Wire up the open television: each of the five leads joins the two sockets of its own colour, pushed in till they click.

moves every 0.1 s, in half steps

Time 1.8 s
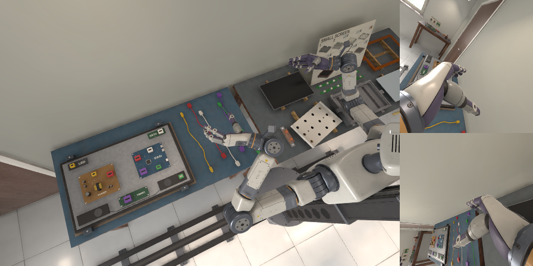C569 R636713425409512460467537587096t515488623i521606624m504606625r487607622l472604602e736764402 L529688337444519581583509555096t515512623i521394624m504394625r487393622l472396602e550729250

hold
Lm500502500
Li498500500m500519499r500511501l500502501
Li496500500m500544485r500542494l502524507
Li495500500m502556462r502564467l506554496
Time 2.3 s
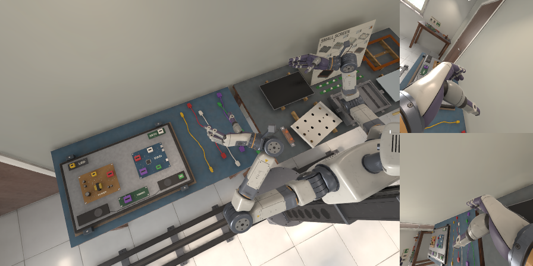C569 R636713425409512460467537587096t515488623i521606624m504606625r487607622l472604602e736764402 L529688337444519581583509555086t515512623i518395624m504427618r487421620l473410608e550729250

Lm502542456r503552448l507562468
Li498500500m502519468r502525456l504539454
Ll502512462
Lm500501494r500500495
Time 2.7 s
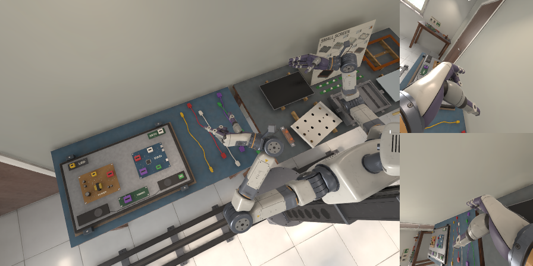C569 R636713425409512460467537587096t515488623i521606624m504606625r487607622l472604602e736764402 L529688337444519581583509555071t515512623i516395624m506457579r490461571l478461563e550729250

Lm500500495r500499495l501499494
Rm500498500
Ri498500500m500481499r500489501l500498501 Ll500500499
Ri496500500m500456485r500458494l502476507
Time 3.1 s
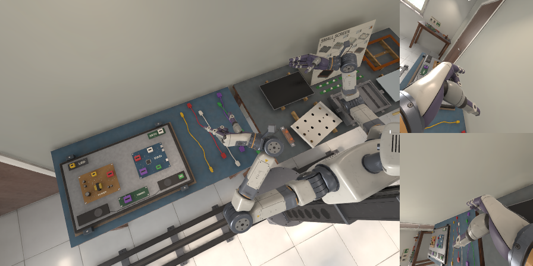C569 R636713425409512460467537587096t515488623i520606624m504595625r487600622l472603603e736764402 L529688337444519581583509555072t515512623i516395624m506457574r490460567l479461559e550729250

Ri495500500m502444462r502436467l506446496
Rm502458456r503448447l507438468
Ri498500500m502481468r502475456l504461454
Rl502488462
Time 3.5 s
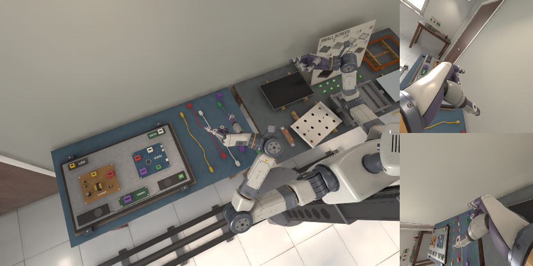C569 R636713425409512460467537587071t515488623i516604624m506544580r490539572l478538570e736764402 L529688337444519581583509555072t515512623i516395624m506457574r490460567l479461560e550729250

Rm500499494
Rm500500495r500501495l501501494
R500496500 L500496500
R500484500l500500499e500484500 L500484500e500484500
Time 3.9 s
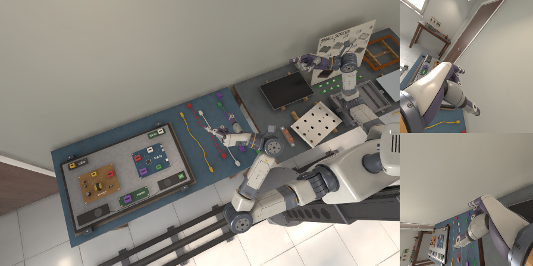C569 R636712425409512460467537587072t515488623i516605624m506544574r490540567l479539560e736764402 L529688337444519581583509555072t515512623i516395624m506457574r490460567l479461560e550729250

R500466500e500466500 L500466500e500466500
R500450500e498452501 L500450500e500450500
R500444500e499446503 L502444499e501442497
R500444500e499446503 L500444500e501442497
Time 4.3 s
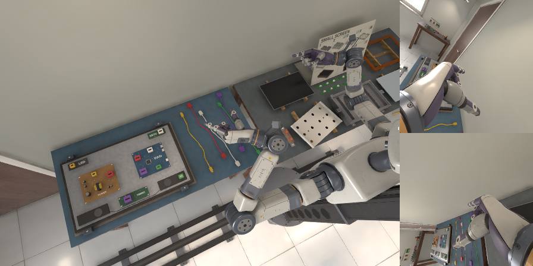C569 R636702425409512460467537587072t515488623i516605624m506544574r490540566l479539560e736755402 L529678337444519581583509555072t515512623i516395624m506457574r490460567l479461560e550720250

R500450500e501450502 L500448500e500446500
R500458500e500456500 L500456500e500458500
R500460500e500460500 L500460500e500460500
R500460500e500460500 L500460500e500460500
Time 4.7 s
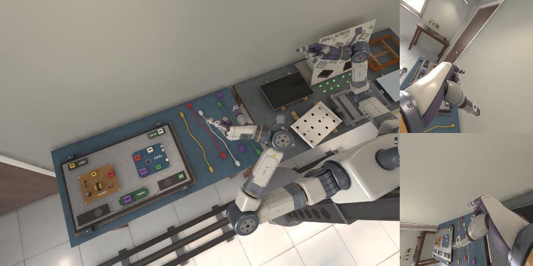C569 R636694425409512460467537587072t515488623i516605624m506544574r490540566l479539560e736746403 L529670337444519581583509555072t515512623i516395624m506457574r490460567l479461560e550710250

R500464500e501462497 L500464500e501466502
R500476500e504472494 L500478500e499482503
L500492500
hold
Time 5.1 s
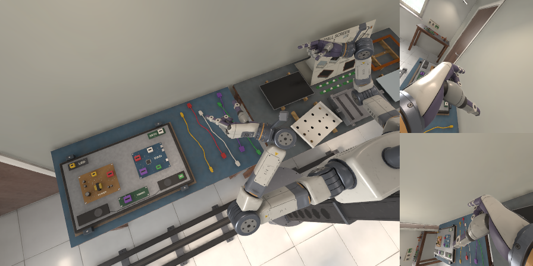C569 R637689425409512460467537587072t515488623i516605624m506544574r490540566l479539560e736740402 L529665337444519581583509555072t515512623i516395624m506457574r490460567l479461560e550706250

hold
hold
hold
hold
B500504501
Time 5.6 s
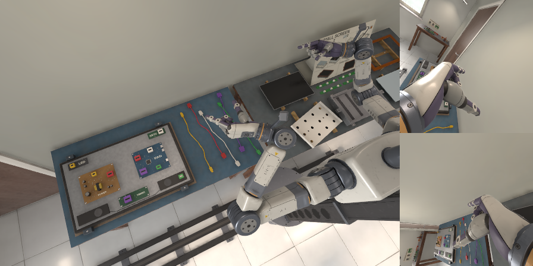C569 R636689425409512460467537587072t515488623i516605624m506544574r490540566l479539560e736740402 L529665337444519581583509555072t515512623i516395624m506457574r490460567l479461560e550706250

R500500500 B500512503
B500521506
B500529508
B501537511
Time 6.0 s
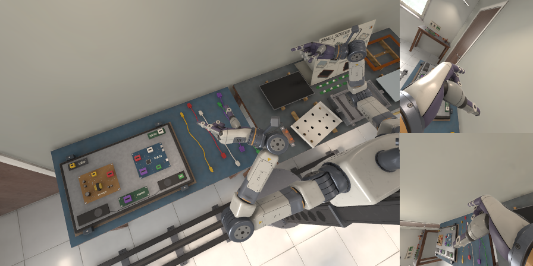C569 R625689420410512459465537586072t515488623i516605624m506544574r490540566l479539560e727740399 L520665330442519579582509557072t515512623i516395624m506457574r490460567l479461560e544706245

B501545513
B501552514
B503557516
B504562518
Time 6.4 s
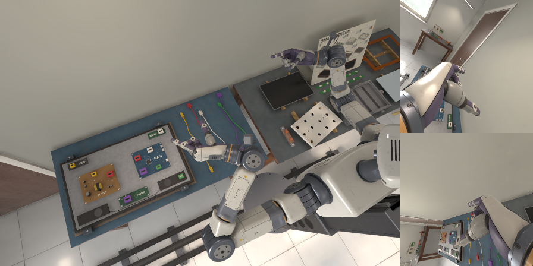C569 R603689410411512455462537585072t515488623i516605624m506544574r490540566l479539560e703740393 L500664316439519577579509560072t515512623i516395624m506457574r490460567l479461560e526706231

B504565519
B505568519
B506569519
B507570520
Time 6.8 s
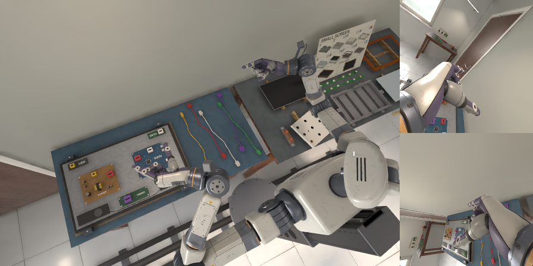C569 R564689393414512450457537582072t515488623i516605624m506544574r490540566l479539560e670740383 L468665292435519573576509565072t515512623i516395624m506457574r490460567l479461560e502706212

B509571521
B510570520
B510567519
B511564518
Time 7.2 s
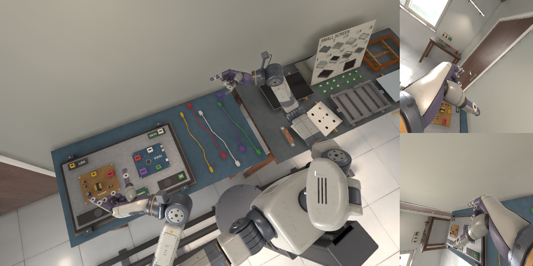C569 R528689377418512445452537579072t515488623i516605624m506544574r490540566l479539560e635740373 L438665271430519569572509569072t515512623i516395624m506457574r490460567l479461560e478706192

B511558517
B510553516
B510548514
B509541512
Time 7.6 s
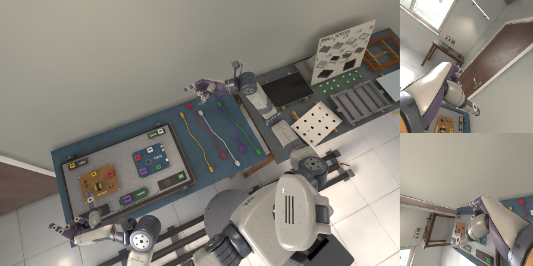C569 R502689364420512441449537577072t515488623i516605624m506544574r490540566l479539560e607740365 L417665254427519566568509572072t515512623i516395624m506457574r490460567l479461560e459706176

B508534511
B506526508
B504519506
B503511503
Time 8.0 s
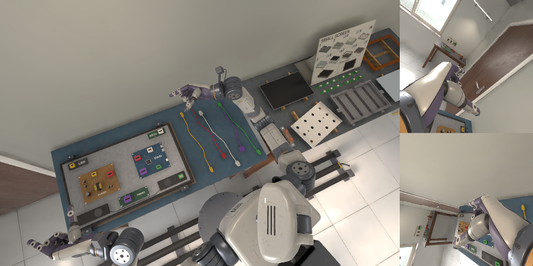C569 R489689358422512439447537576072t515488623i516605624m506544574r490540566l479539560e593740360 L407665246426519564567509574072t515512623i516395624m506457574r490460567l479461560e450706168

hold
hold
hold
hold
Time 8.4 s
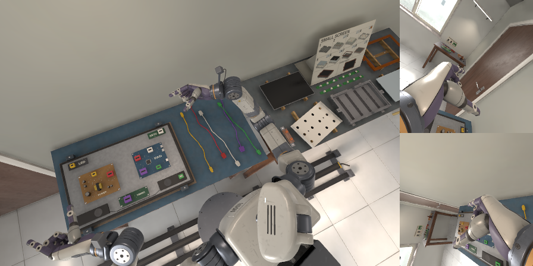C569 R490689358421512439447537576072t515488623i516605624m506544574r490540566l479539560e592740360 L407665246426519564567509574072t515512623i516395624m506457574r490460567l479461560e449706167

hold
hold
hold
hold
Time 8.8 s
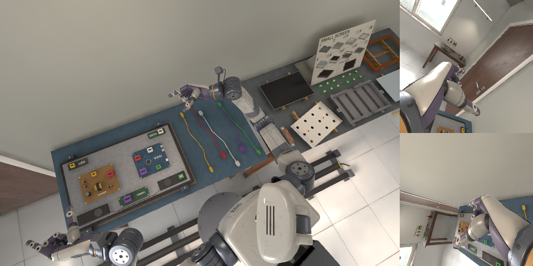C569 R489689358421512439447537576072t515488623i516605624m506544574r490540566l479539560e592740360 L407665246426519564567509574072t515512623i516395624m506457574r490460567l479461560e449706167

hold
hold
E499500
E486503
E459509
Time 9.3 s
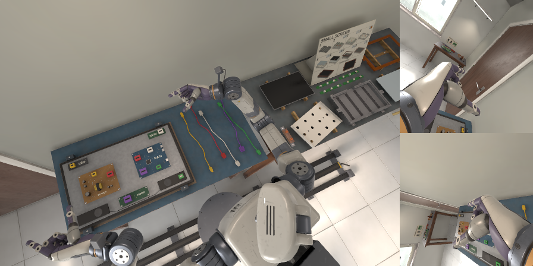C569 R489689358421512439447537576072t515488623i516605624m506544574r490540566l479539560e592740360 L407665246426519564567509574072t515512623i516395624m506457574r490460567l479461560e449706167

E425516
E397522
E383525
E389523
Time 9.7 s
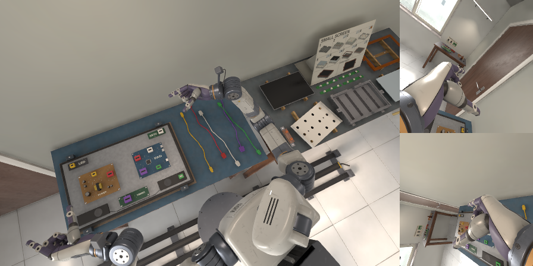C569 R489689358421512439447537576072t515488623i516605624m506544574r490540566l479539560e592740360 L407665246426519564567509574072t515512623i516395624m506457574r490460567l479461560e449706167

E413518
hold
hold
hold
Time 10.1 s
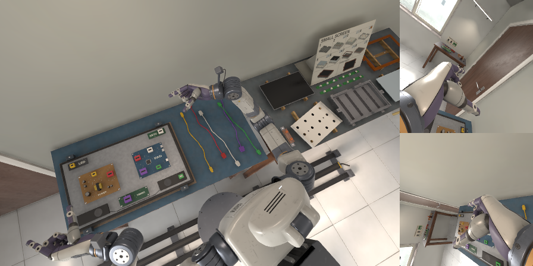C569 R489689358421512439447537576072t515488623i516605624m506544574r490540566l479539560e592740360 L407665246426519564567509574072t515512623i516395624m506457574r490460567l479461560e449706167

hold
hold
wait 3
R500498497499500501500
R497494492497498503500
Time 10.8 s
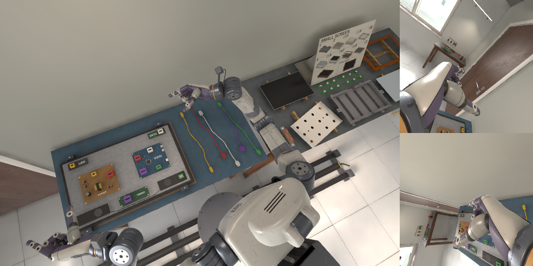C569 R489689358421511439447537576072t515488623i516605624m506544574r490540566l479539560e592740360 L407665246426519564567509574072t515512623i516395624m506457574r490460567l479461560e449706167

R495490485493494504500e501498501
R495486476489490509500e506496503
R495480468485488510500e506496503
R493474461481486512500e500496503
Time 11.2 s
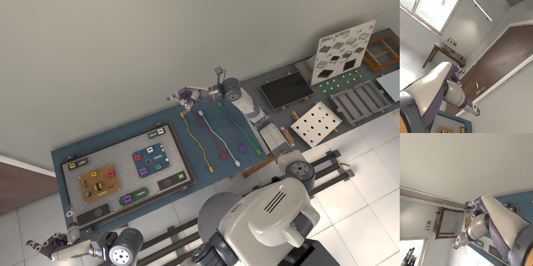C569 R488685352425501433439540569072t515488623i516605624m506544574r490540566l479539560e592740360 L407665246426519564567509574072t515512623i516395624m506457574r490460567l479461560e449706167

R493468455475482515500e502494504
R494464451471480516500e504494504
R500458448465478517500e504494504
R503454445459476517500e503494503
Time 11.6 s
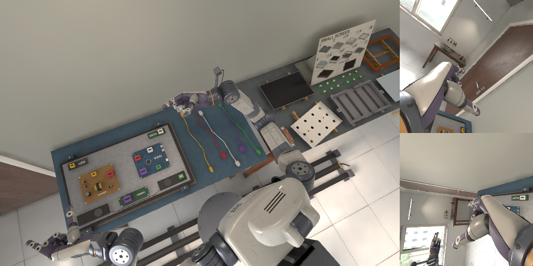C569 R488677342436478426426546550072t515488623i516605624m506544574r490540566l479539560e592738361 L407665246426519564567509574072t515512623i516395624m506457574r490460567l479461560e449706167

R506450447452476516500e504494504
R506446453447474516500e504492504
R510444460440474514500e506492505
R512442470434472512500e506492505
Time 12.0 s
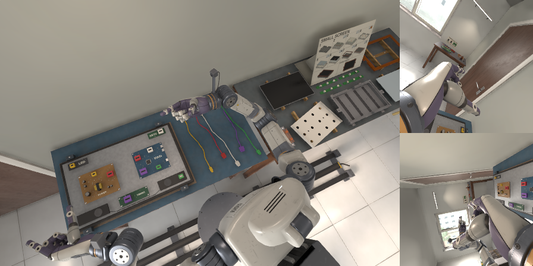C569 R490665333453445431415550517072t515488623i516605624m506544574r490540566l479539560e593737362 L407665246426519564567509574072t515512623i516395624m506457574r490460567l479461560e449706167

R515442481432472510500e506490505
R515442495434476509500e506488505
R517444511437480509500e509488505
R518444525437482509500e510486507
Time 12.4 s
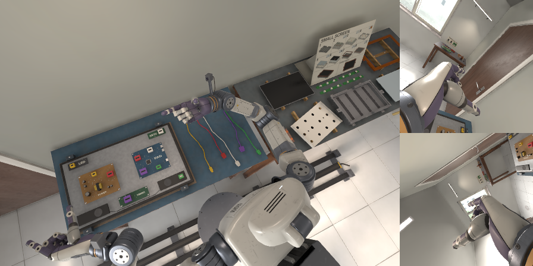C569 R494652334467416457412544481072t515488623i516605624m506544574r490540566l479539560e595734363 L407665246426519564567509574072t515512623i516395624m506457574r490460567l479461560e449706167

R514450538435486508500e510486507
R509462549432488502500e510486507
R500476558432490496500e512486508
R491490568429494491500
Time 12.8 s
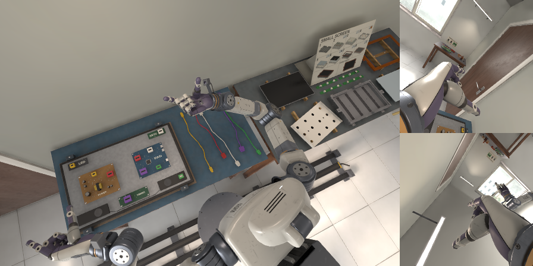C569 R495644345469405497415529457072t515488623i516605624m506544574r490540566l479539560e597731365 L407665246426519564567509574072t515512623i516395624m506457574r490460567l479461560e449706167

R482508574426496485500
R478526576426498480500e513482507
R472548573427500472500e513482507
R468568569428502465500e513482507
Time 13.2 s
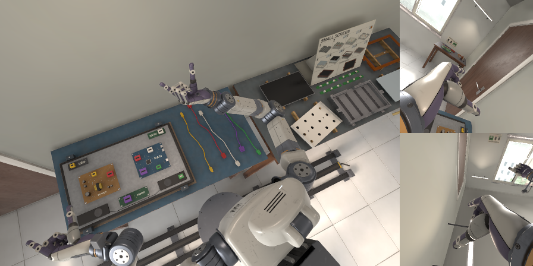C569 R490651362455421542418517445072t515488623i516605624m506544574r490540566l479539560e599728366 L407665246426519564567509574072t515512623i516395624m506457574r490460567l479461560e449706167

R468588560430504461500e513482507
R473604549431504457500e516482507
R478620535433504451500e516480507
R487632523432502447500e516480507
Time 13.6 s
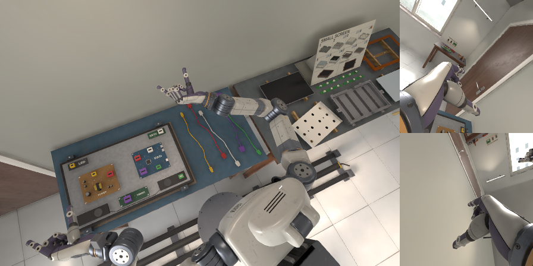C569 R484675372439464571421515440072t515488623i516605624m506544574r490540566l479539560e602725367 L407665246426519564567509574072t515512623i516395624m506457574r490460567l479461560e449706167

R493640513426500447500e506488503
R499648507412502450500e504498501
R503652497398504453500
R509646481394506455500
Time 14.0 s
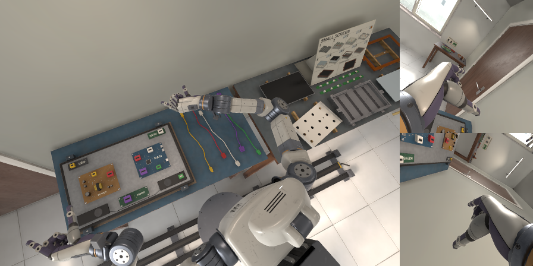C569 R484707373439532573424501435072t515488623i516605624m506544574r490540566l479539560e603724368 L407665246426519564567509574072t515512623i516395624m506457574r490460567l479461560e449706167

R517632464397508455500
R527616448402508455500
R534596438408508455500e491508497
R540578431414508454500e491506497
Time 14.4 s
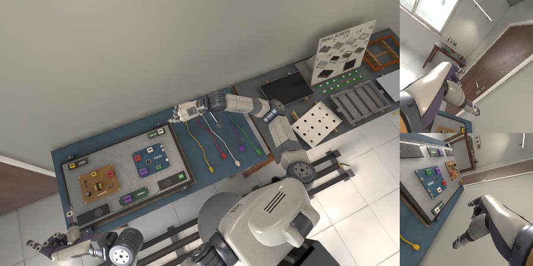C569 R491731361461585535418485445072t515488623i516605624m506544574r490540566l479539560e601727367 L407665246426519564567509574072t515512623i516395624m506457574r490460567l479461560e449706167

R543560431419506454500e491508497
R546546431427504455500e493510496
R546530434432502455500
R545516438439502459500
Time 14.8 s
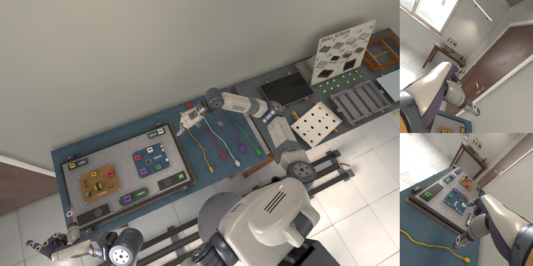C569 R501740346491599489412487455072t515488623i516605624m506544574r490540566l479539560e600728366 L407665246426519564567509574072t515512623i516395624m506457574r490460567l479461560e449706167

R542506444445500462500
R541498451451498465500
R537494458457496467500
R533490465462496470500
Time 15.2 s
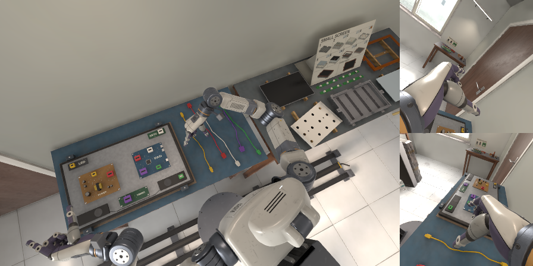C569 R510739335514590458410493457072t515488623i516605624m506544574r490540566l479539560e599731365 L407665246426519564567509574072t515512623i516395624m506457574r490460567l479461560e449706167

R529488472470496474500
R526488478474496478500
R522488482480496484500
R515490487484498488500
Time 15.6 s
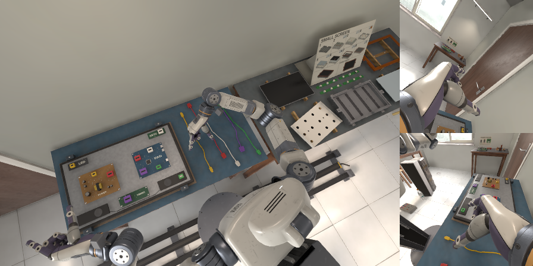C569 R515736330527578444410499455072t515488623i516605624m506544574r490540566l479539560e598732365 L407665246426519564567509574072t515512623i516395624m506457574r490460567l479461560e449706167

R511492491490498490500
R505496494493498493500
hold
hold
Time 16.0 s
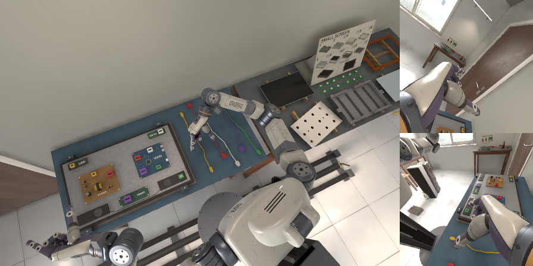C569 R516735329530575441411500455072t515488623i516605624m506544574r490540566l479539560e597732364 L407665246426519564567509574072t515512623i516395624m506457574r490460567l479461560e449706167

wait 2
Le497504506
Re503494503
Le493516510
R501500501 Le491522516
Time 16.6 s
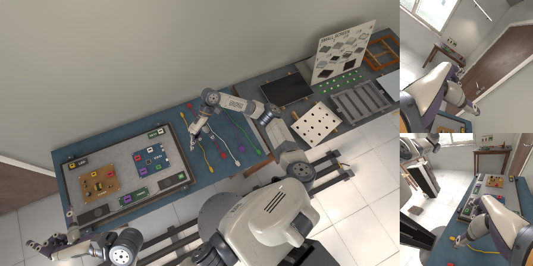C569 R516736329530575441411500455072t515488623i516605624m506544574r490540566l479539560e598731365 L407665246426519564567509574072t515512623i516395624m506457574r490460567l479461560e448707168

Rt500505501i500495501 L499502501t500495501i500505501e491524516
R501504499t500512501i500489501 L495510506494502497500t500488501i500511501e492522514
R501506499t500512501i500487501 L489524509489506495500t500488501i500513501e496528513
R503508497t500513500i500487500 L479544516477512489500t500487500i500513500
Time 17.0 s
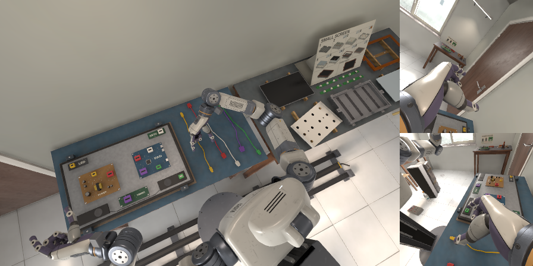C569 R517736329530575441411500455056t515498624i516595625m506544574r490540566l479539560e598732365 L406667247427522565568511573056t515502624i516405625m506457574r490460567l479461560e447712172

R501508496t500512500i500487500 L470562524468518487500t500488500i500513500
R501508496t500513500i500487500 L463578531458522483500t500487500i500513500
R503510497t500513500i500487500 L461590538453526483500t500487500i500513500
R503510497t500512500i500488500 L463596545451532484500t500488500i500512500e510518493
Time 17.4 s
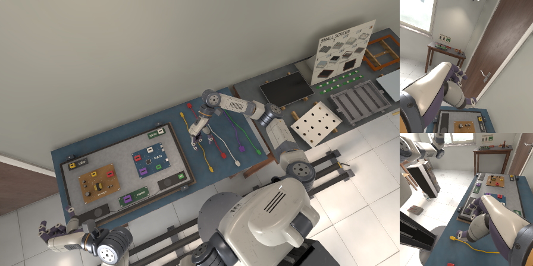C569 R517738328530575441411500455033t515513624i516579625m506544574r490540566l479539560e599733365 L400682252440547565579520558033t515487624i516421625m506457574r490460567l479461560e447720173

R504512496t500510500i500489500 L469600550453536483500t500490500i500511500e506518500
R504516493t500509500i500496500 L477598553456538486500t500491500i500504500e503510500
R507520493t500502500i499496500 L485596557457540490500t500498500i499504500
R507522493t500503500 L491596563460542493500t500497500
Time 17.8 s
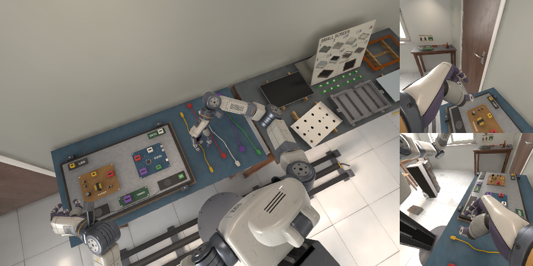C569 R518741327530575441411500455018t515523624i516570625m506543574r490540566l479539560e600734364 L396703263462572559593526528018t515477624i516430625m506457574r490460567l479461560e448722172

R508520491t500502499i500497499 L498592567462546494500t500498499i500503499r500500499
R507520490t501513497i502488497m500500498r500500498l500500498 L505592571465548497500t501487497i502512497m500500498r500500497l500500498
R507520490t500504499i500496499m500501500r500500499l501500500 L508590573467550500500t500496499i500504499m500499500r500500499l501500500
R505524491t501509498i501490498m500500498r500501498l500500498 L515586580470552502500t501491498i501510498m500500498r500500498l500500498
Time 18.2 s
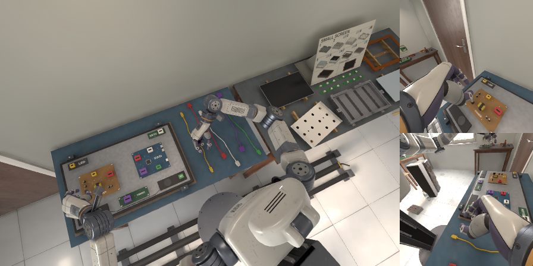C569 R520745325530575441411500455006t516531623i516562623m506543573r490540565l479539559e603736363 L397722276482586548596526491006t516469623i516438623m506457573r490460565l479461558e446719175

R507526493t499495502i498506502m500500502r500500501l500500501 L521582583470554505500t499505502i498494502m500500502r500500501l500500501
R508528491i499506502l500500501 L529578585473554508500i499494502r500500501l500500501
R510530490m500500502 L534574587476556511500m500500502
R510530490 L541570588479556513500
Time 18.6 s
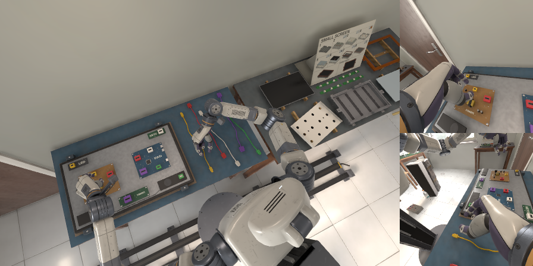C569 R521750323530575441411500455013t515527624i515567626m506543575r490540566l479539559e605739362 L402738292493593535584524452013t515473624i515433626m506457575r490460566l479461559e443729187

R508530491 L542566589481556515500t500501500
R508530491 L548560589484556517500
R508528491 L552554590486556520500
R508528491 L556550592489556520500
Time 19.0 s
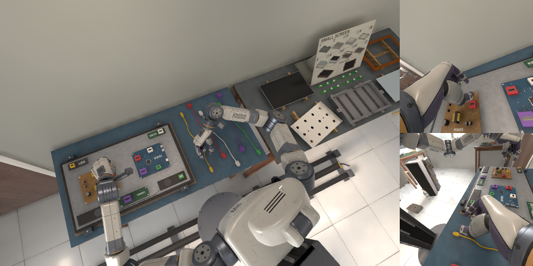C569 R523756322530575441411500455014t515526625i515567626m506544575r490540566l479539560e608742361 L412751310494596526556524421014t515474624i515433626m506457575r490460566l479461559e442736200

R508530491 L559548592491556521500
R508532494 L563542590494554524500
R508532494 L566538590497554527500
R508530494 L569532590498554528500
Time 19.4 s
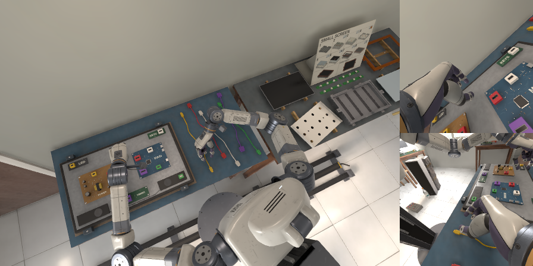C569 R524762320530575441411500455014t515526625i515567626m506544575r490540566l479539560e610745359 L424760328488596524518526405014t515474624i515433626m506457575r490460566l479461559e443741215

R507530493 L572530587499552530500
R507528496501500501500e513504495 L576526585501552531500
R508528494e513504495 L579524585502552532500
R507526496e510506495 L580518584504550531500
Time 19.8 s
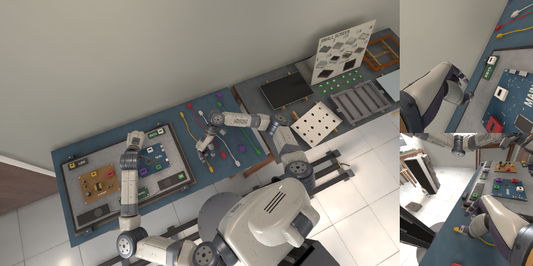C569 R526768319530575441411500455014t515526625i515567626m506544575r490540566l479539560e612746358 L438765346477593530478525406014t515474624i515433626m506457575r490460566l479461559e446743229

R505524494e510508495 L582516583505548532500
R504524496 L586512581508550535500
R506522497 L586510578511548535500
R506524497 L589506575511548535500
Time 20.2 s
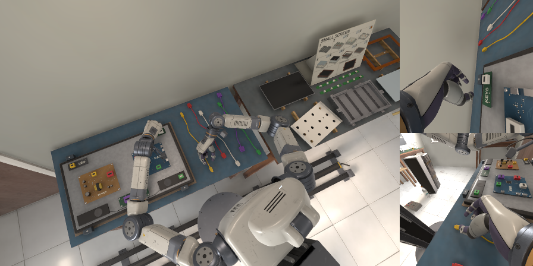C569 R527773318530575441411500455014t515526625i515567626m506544575r490540566l479539560e614748357 L455767363469585543443520420014t515474624i515433626m506457575r490460566l479461559e450743243

R506522497 L591504572512546536500
R504520498 L593504571512546536500
R504516498 L591510567511542535500
R503512497 L588520561511534529500
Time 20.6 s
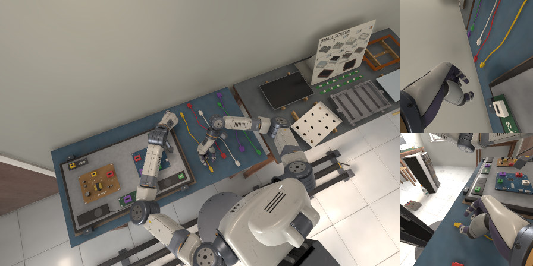C569 R528777318530575441411500455014t515526625i515567626m506544575r490540566l479539560e615749356 L473768377465572560418507444014t515474624i515433626m506457575r490460566l479461559e456742257

R501510499 L584534554509526522500e540502551
R501508499 L575546543506516514500e537502543
R501508499 L560548535e535506536
R501508499 L543542521501502501500
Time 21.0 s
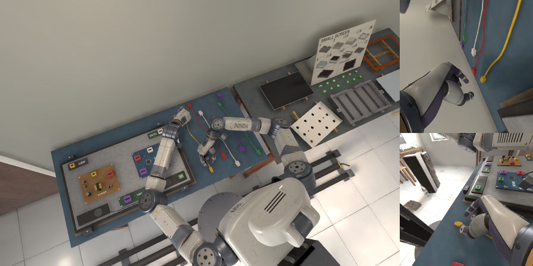C569 R528779317530575441411500455014t515526625i515567626m506544575r490540566l479539560e615750355 L488776387465566567411500454014t515474624i515433626m506457575r490460566l479461559e464743266

R501508499 L529530513
R501506499 L513516507
hold
hold
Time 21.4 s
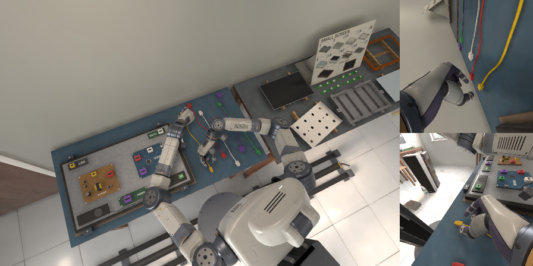C569 R528780317530575441411500455014t515526625i515567626m506544575r490540566l479539560e616750355 L492780389466565567411500455014t515474624i515433626m506457575r490460566l479461559e467745268

hold
R503508494t500502500i500498500 L497508503t500496499i500504499m500500499
R505518489 L495520506t501492498i501508498m500500498r500500498l500500499
R509532481 L492534509t500497499i500503499m500500499r501500500l501500500
